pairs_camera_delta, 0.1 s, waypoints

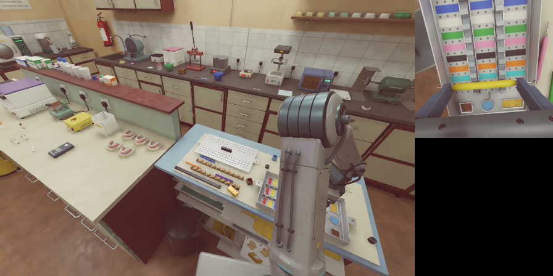R 454 254 663, 1 76 65, 48 -57 67, 103. Base. Camera 724, 0 -77 -64

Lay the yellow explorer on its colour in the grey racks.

position x=-52 y=-21 z=+30 rotation rx=-0.1 ry=-0.2 rz=+0.2 grip=-8 | base forward=+0 left=+0 turn_left=+0.0
